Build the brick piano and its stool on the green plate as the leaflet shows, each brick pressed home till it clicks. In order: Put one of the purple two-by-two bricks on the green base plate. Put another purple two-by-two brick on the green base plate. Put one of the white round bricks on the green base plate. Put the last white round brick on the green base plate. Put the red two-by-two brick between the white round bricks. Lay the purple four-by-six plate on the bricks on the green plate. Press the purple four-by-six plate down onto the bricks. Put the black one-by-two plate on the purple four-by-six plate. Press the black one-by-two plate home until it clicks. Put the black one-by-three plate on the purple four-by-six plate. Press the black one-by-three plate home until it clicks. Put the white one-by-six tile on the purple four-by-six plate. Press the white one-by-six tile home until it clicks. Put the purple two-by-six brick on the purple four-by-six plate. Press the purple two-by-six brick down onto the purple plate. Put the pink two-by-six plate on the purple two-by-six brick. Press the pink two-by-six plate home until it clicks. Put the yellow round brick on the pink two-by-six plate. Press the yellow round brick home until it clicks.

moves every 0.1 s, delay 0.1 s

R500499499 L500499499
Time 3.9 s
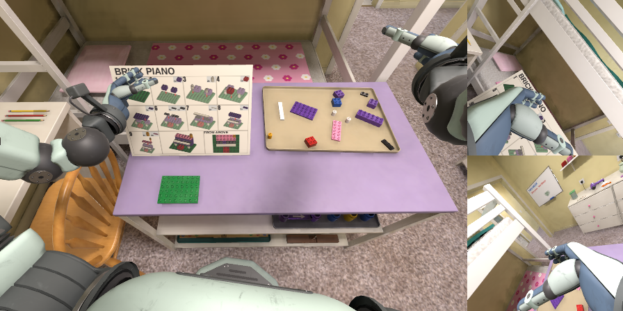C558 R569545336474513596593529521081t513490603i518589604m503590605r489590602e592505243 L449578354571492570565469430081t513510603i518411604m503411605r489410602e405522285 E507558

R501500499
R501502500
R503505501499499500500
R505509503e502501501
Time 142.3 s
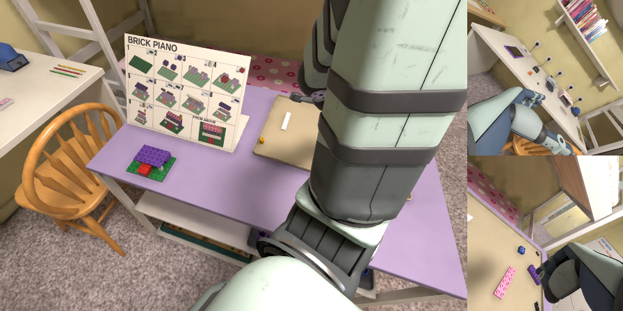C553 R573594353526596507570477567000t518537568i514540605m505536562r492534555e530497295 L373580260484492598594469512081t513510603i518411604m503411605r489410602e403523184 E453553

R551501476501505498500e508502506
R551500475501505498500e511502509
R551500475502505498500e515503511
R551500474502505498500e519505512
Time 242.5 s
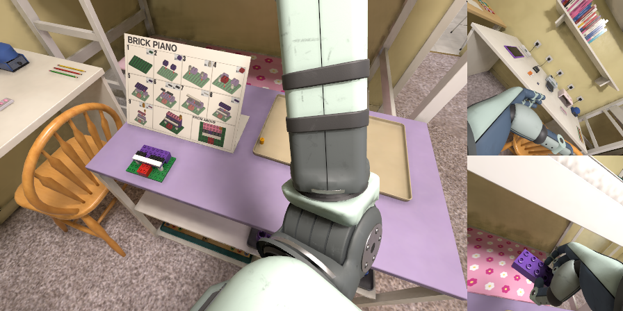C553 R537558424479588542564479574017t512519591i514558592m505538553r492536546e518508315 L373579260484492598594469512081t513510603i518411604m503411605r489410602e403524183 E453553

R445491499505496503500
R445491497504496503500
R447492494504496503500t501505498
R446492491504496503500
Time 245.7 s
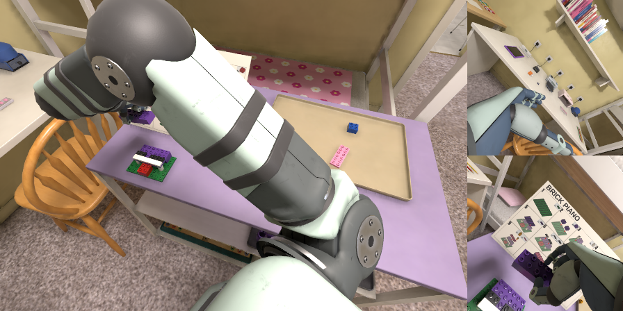C553 R434605361495600505532497595017t513519591i514558592m505538553r492536546e480524299 L373579260484492598594469512081t513510603i518411604m503411605r489410602e404523184 E453553

R506549494495499495500
R505543495496500497500
R504532496
R504523498
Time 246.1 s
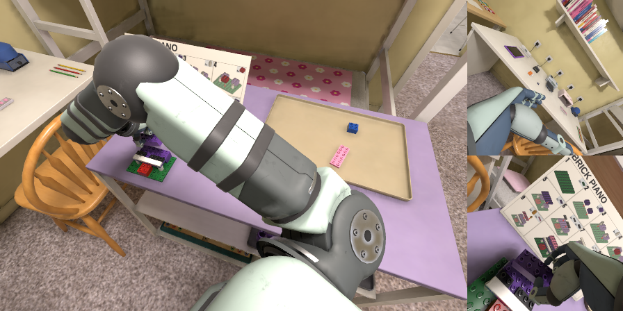C553 R436622358500600499531501595017t513519591i514558592m505538553r492536546e476531303 L373579260484492598594469512081t513510603i518411604m503411605r489410602e404523183 E453553

R503514499500500500500
R502508499
hold
hold
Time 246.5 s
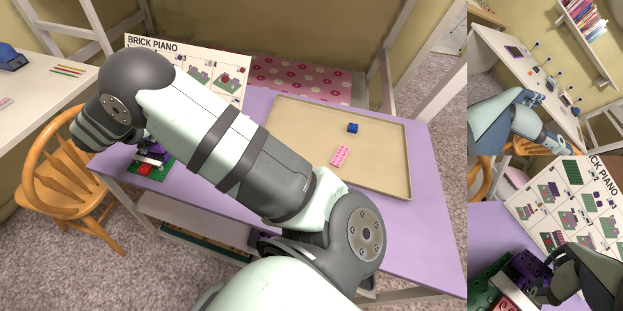C553 R437628358500600499531500595017t513519591i514558592m505538553r492536546e474535304 L373579260484492598594469512081t513510603i518411604m503411605r489410602e404523183 E453553

hold
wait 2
R503500501
hold
hold
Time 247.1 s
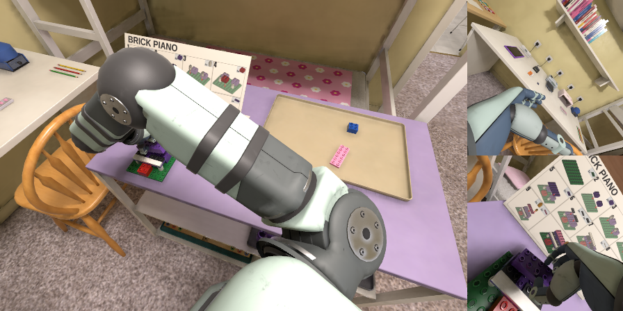C553 R437628358500600499531500595017t513519591i514558592m505538553r492536546e474535305 L373579260484492598594469512081t513510603i518411604m503411605r489410602e404523184 E453553

hold
R502500500501500504500
R502500500502500508500
R503500500503500511500t501505497i501493498
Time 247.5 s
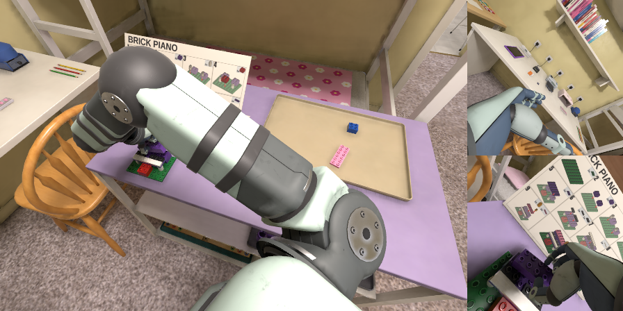C553 R437628358498600500531501595017t513519591i514558592m505538553r492536546e475534305 L373579260484492598594469512081t513510603i518411604m503411605r489410602e404523183 E453553

R503501500503500511500
R503502500503500511500
R502502500502500510500
R502503500501500507500
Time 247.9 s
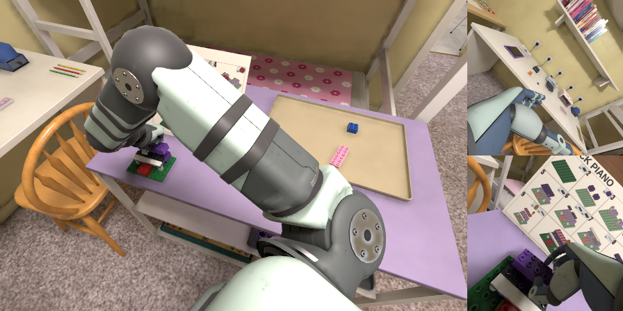C553 R437629358481598504531502595016t514520590i514559592m505538553r492536546e480530309 L373579260484492598594469512081t513510603i518411604m503411605r489410602e404523183 E453553

R501503500
hold
hold
hold
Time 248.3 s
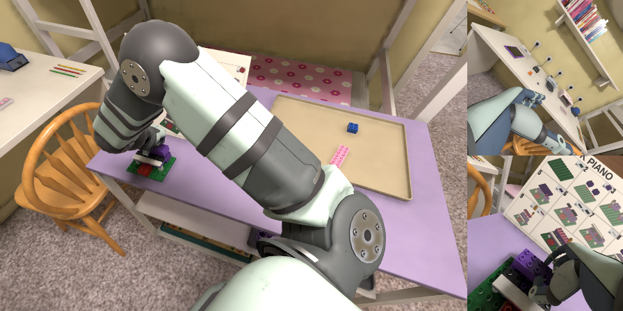C553 R437630358477597505531503595016t514520590i514559592m505538553r492536546e480531310 L373579260484492598594469512081t513510603i518411604m503411605r489410602e404523183 E453553

R502500500
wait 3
R501499498503500500500
R500499497506499501500
R500499497505499501500
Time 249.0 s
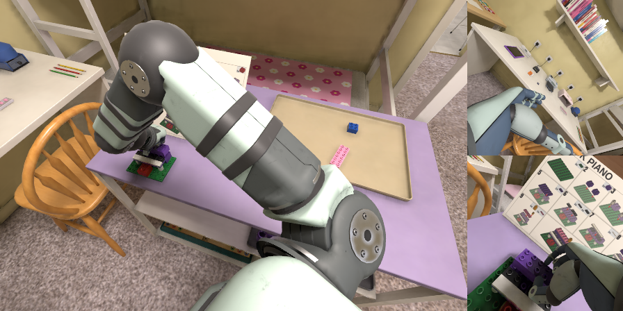C553 R437630358477597506531501595016t514520590i514559592m505538553r492536546e480531309 L373579260484492598594469512081t513510603i518411604m503411605r489410602e404523183 E453553

hold
hold
hold
hold
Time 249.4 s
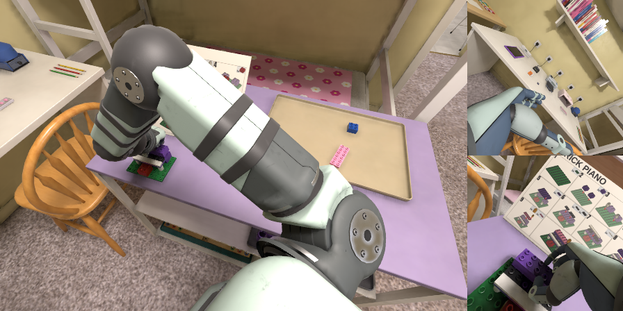C553 R437630358476597510530497595016t514520590i514559592m505538553r492536546e479531308 L373579260484492598594469512081t513510603i518411604m503411605r489410602e404523184 E453553

hold
Rt499504499i501492497
hold
hold
R502501500
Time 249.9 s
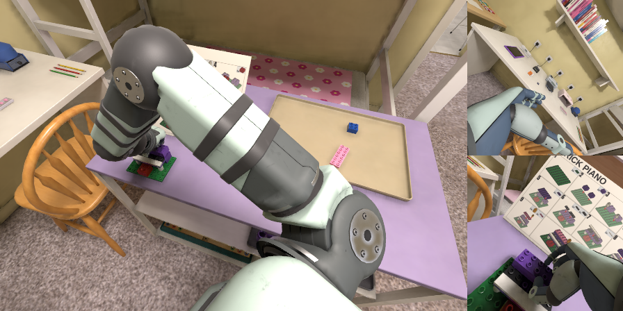C553 R437630358476597510531497595016t514519591i514558592m505538553r492536546e479531308 L373579260484492598594469512081t513510603i518411604m503411605r489410602e404523183 E453553

R501503500501499501500
R501504500
R501503500
R501502500
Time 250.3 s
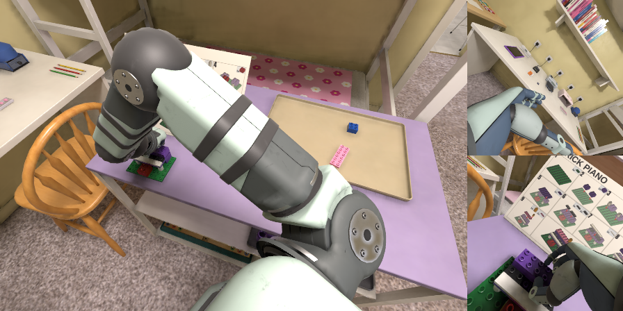C553 R437631358476596511530497595017t514519591i514558592m505538553r492536546e478532308 L373579260484492598594469512081t513510603i518411604m503411605r489410602e404523184 E453553

R501503500
R501504500
R501504500
hold
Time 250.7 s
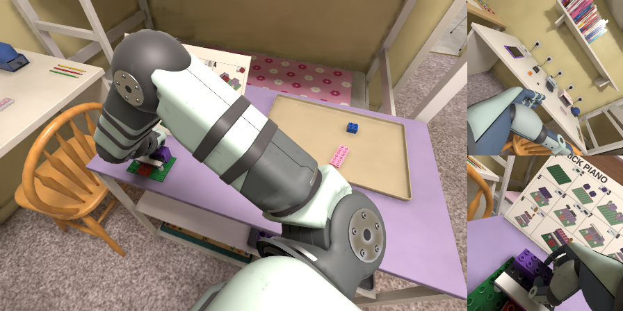C553 R436631358475596511530496595017t514519590i514559592m505538553r492536546e478532309 L373579260484492598594469512081t513510603i518411604m503411605r489410602e404523184 E453553

hold
R501503500
R501502500
R501501500
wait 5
Rt500502499i501496498
R501500500t500500499i500499500
Rt500499500i500501500
R501499500
R502496500t500498500i500502500
R502492500499500499500i500502500
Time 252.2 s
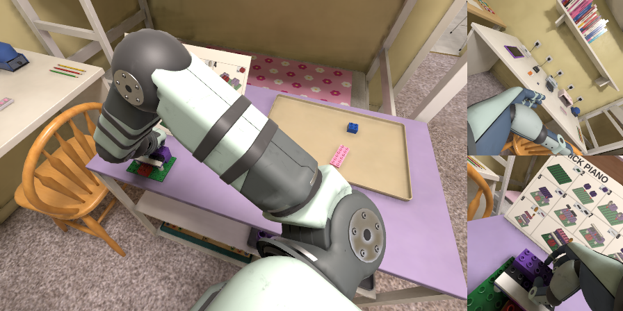C553 R437631358476596511530497595018t514518590i514559592m505538553r492536546e478532308 L373579260484492598594469512081t513510603i518411604m503411605r489410602e404523184 E453553

R501492500497501493500t499495500i499506500m500499503r500499503
R499493501494501487500t499497500m500499506r500499504
R498494501493500484500i499503499m500499506r500500506
R499495501493500485500m500500505r500499505
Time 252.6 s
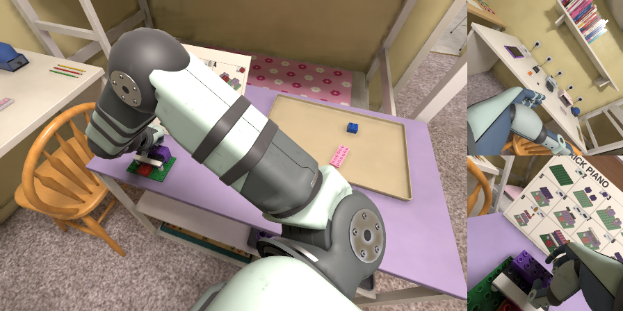C553 R437629358485599507530498595024t513514590i513564592m505537556r492535549e477532307 L373579260484492598594469512081t513510603i518411604m503411605r489410602e404523184 E453553

R500496500495500490500m500500504r500499504
Rr500499503
R502499500
hold
